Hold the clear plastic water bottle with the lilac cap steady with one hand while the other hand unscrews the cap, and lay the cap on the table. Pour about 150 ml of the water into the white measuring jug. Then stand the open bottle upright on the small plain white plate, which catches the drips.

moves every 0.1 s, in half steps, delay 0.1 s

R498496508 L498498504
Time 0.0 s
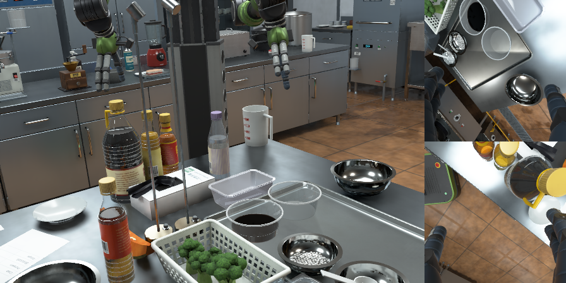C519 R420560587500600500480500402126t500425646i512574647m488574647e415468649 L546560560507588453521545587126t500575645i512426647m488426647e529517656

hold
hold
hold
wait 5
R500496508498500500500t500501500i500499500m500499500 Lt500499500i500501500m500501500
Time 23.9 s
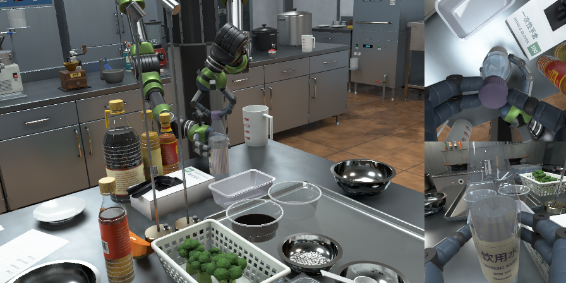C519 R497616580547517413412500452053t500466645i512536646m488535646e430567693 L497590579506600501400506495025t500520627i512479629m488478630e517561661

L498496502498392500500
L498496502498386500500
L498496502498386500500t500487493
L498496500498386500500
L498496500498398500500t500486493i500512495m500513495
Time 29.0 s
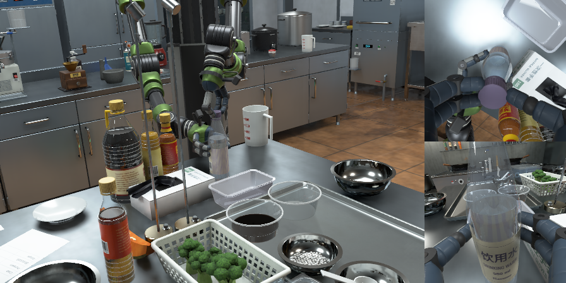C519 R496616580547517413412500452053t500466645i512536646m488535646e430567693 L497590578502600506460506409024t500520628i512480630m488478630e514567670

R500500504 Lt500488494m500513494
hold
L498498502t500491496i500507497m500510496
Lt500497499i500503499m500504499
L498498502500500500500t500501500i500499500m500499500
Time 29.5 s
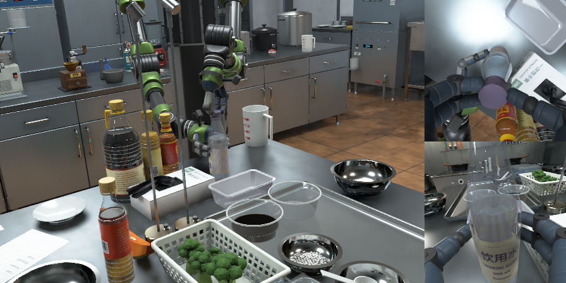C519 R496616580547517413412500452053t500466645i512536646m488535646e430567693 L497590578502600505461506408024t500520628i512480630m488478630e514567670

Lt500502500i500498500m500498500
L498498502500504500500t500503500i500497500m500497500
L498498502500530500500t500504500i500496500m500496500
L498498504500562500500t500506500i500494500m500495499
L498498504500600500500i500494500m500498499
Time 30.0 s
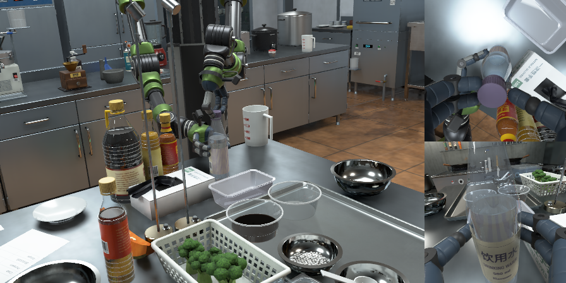C519 R497616580547517413412500452053t500466645i512536646m488535646e430567693 L497589578502600505455506411033t500525629i512475630m488473631e515567669

L498498504500626500500t500503501i500497501
L498498504498642502500i500499500
L498498502498646502500
L498498502498634504500i500501500
L498496502500614504500
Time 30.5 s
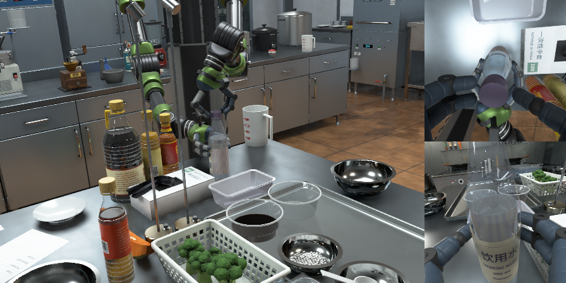C519 R497616580547517413412500452053t500466645i512536646m488535646e430567693 L497590579506600503407507463040t500529630i512471630m488472630e517564664

L498496502500576504500
L498496502500544502500
hold
hold
hold
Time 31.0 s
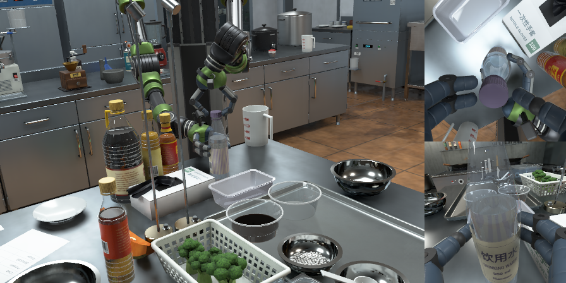C519 R497616580547517413412500452053t500466645i512536646m488535646e430567693 L497589579505600499401505515040t500529630i512472630m488472630e517559659

hold
Lt500496500i500504500m500504501
L498498502500498500500t500495500i500505500
Lt500495500i500505500m500505500
Lt500495500i500505500m500505500
Lt500498500i500501500m500502500
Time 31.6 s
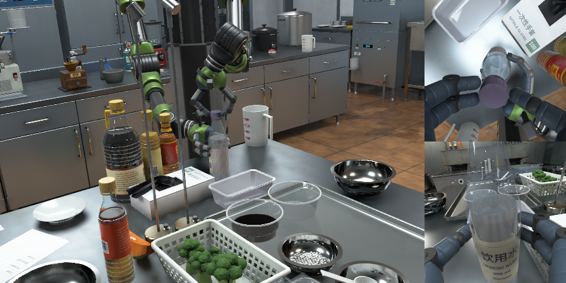C519 R497616580547517413412500452053t500466645i512536646m488535646e430567693 L497589579505600500401505514030t500524630i512477630m488476631e517559659

L500498502500494500500t500493496i500505498m500505498
L500496502500476500500t500485490i500511495m500512494
L500494502500450498500t500479485i500516492m500517491
L500490502500424498500t500482488i500513493m500516492
L498488502500404500500t500483490i500514494m500516493
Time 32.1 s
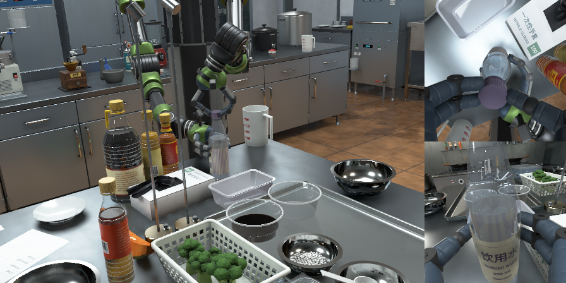C519 R497616580547517413412500452053t500466645i512536646m488535646e430567693 L497590578505600501400505500024t500520627i512480630m488477630e517560660

L498488502500392500500t500484491i500513494
L496488502498386500500
L496490502498384500500t500485492m500515493
L496490500498386500500t500486493i500512494
L496490500496398500500t500487493i500511494m500514493
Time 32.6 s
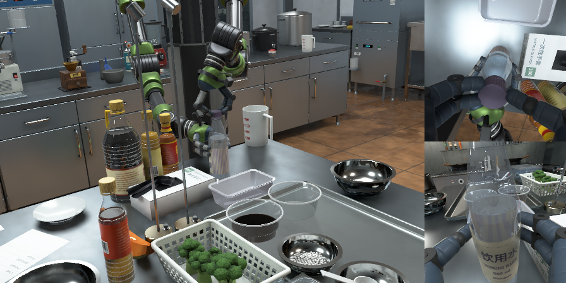C519 R497616580547517413412500452053t500466645i512536646m488535646e430567694 L497589579504600506429507430024t500520628i512480630m488478631e516566667

L498490500496414500500t500487494i500510495m500513494
L498492500496442500500t500488494
Lt500489495i500509496m500512494
Lt500490495
Lt500490496i500508496m500512495
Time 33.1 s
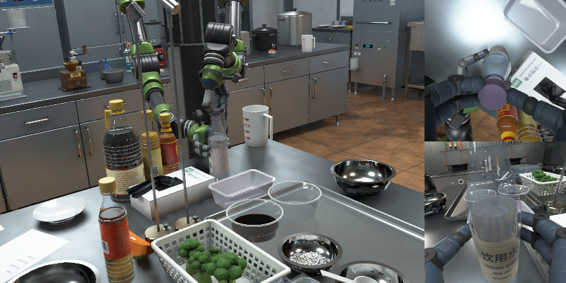C519 R496616580547517413412500452053t500466645i512536646m488535646e430567693 L497588578502600505460505408024t500520628i512480630m488477630e514567670

hold
hold
L498486504m500511495
L498472502
L502458500500502500500t500490496
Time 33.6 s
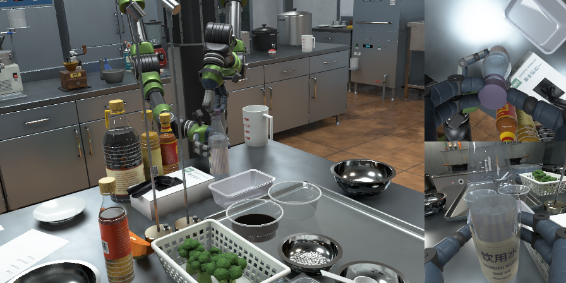C519 R496616580547517413412500452053t500466645i512536646m488535646e430567693 L497588578502600505461505408024t500520628i512480630m488478630e514567670

L510452498498504498500
L534458496494512496500t500494498i500505498m500508496
L558472496490516494500i500504498
L576508507488514494500t500494498
L582550521492504496500
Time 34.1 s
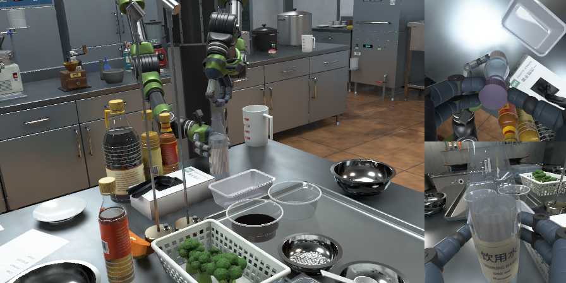C519 R497616580547517413412500452053t500466645i512536646m488535646e430567693 L502581577504600502456503410025t500521629i512480630m488478630e515566667

L574586539496492500500
L560608550502484502500
L546620556504480504500
L538624558506480504500
L538626558504484502500
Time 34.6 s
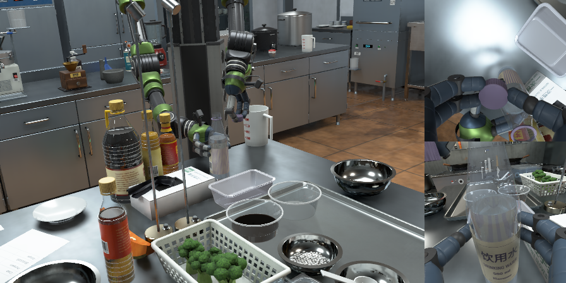C519 R497616580547517413412500452053t500466645i512536646m488535646e430567693 L515600585503600501462502407025t500521629i512481630m488478630e521574682

L540626558502488500500
L540626560502492500500
L536624562502492500500
L528618562502490500500
L518610560502490500500
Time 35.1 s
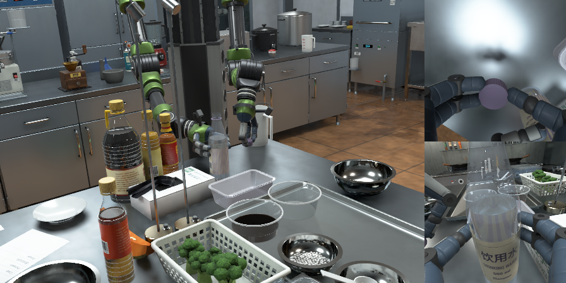C519 R497616580547517413412500452053t500466645i512536646m488535646e430567693 L523624596502600504469504405025t500521629i512481630m488478630e523579697

L512598552502490500500
L504586542502490500500
L502568528
L498556520m500507497
L498538510500498500500
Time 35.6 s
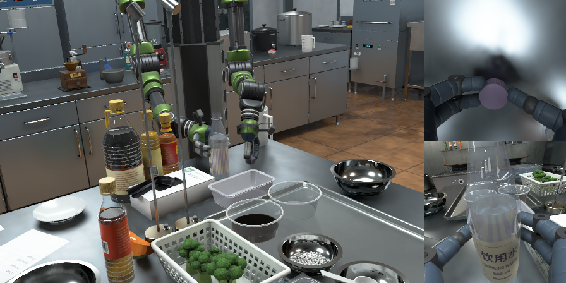C519 R497616580547517413412500452053t500466645i512536646m488535646e430567693 L524640603502600505474505404025t500521629i512481630m488478630e522581704

L498528508
hold
hold
hold
hold
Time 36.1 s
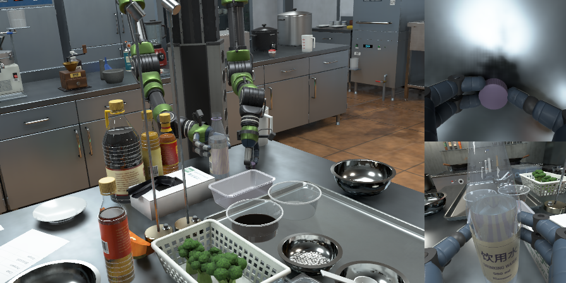C519 R497616580547517413412500452053t500466645i512536646m488535646e430567693 L524644604502600505475506403025t500521629i512481630m488478630e522581704

Lt500495498i500503499m500505498
Lt500498499i500501499m500502499
L500500502500498500500t500501500i500499500m500499500
Lt500502500i500498500m500498500
Lt500503500i500497500m500497500
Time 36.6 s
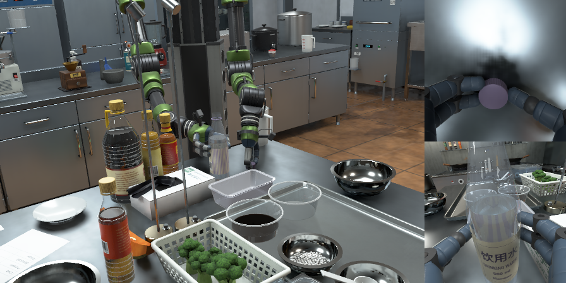C519 R497616580547517413412500452053t500466645i512536646m488535646e430567693 L524644604501600505475506403028t500523629i512479630m488476630e522581704

R498500504500498500500 L498496502t500504500i500496500m500496500
L500486502t500511500i500490500m500491502
R498496504 L502472502t500512500m500494500
R502484506 L510456506t500507500i500493501
R506470508 L520442510502498500500t500502500
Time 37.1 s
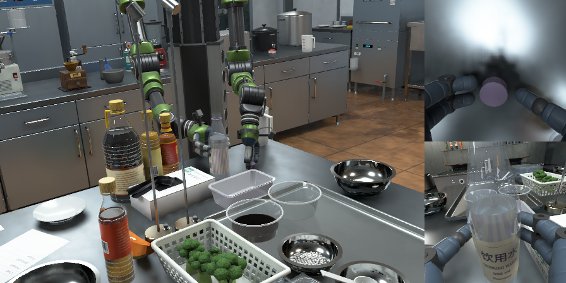C519 R497616580548517414412500452053t500466645i512536646m488535646e430567693 L524642604501600505475505403047t500533629i512470630m488469631e522581705

R520454518500494500500 L536428520502494502500t500499500
R536440528498490500500 L550416532502490502500
R552438548498482500500 L566408545504488502500
R565442567498478500500 L574404555504486502500
R575450585498472500500 L580404563504486502500
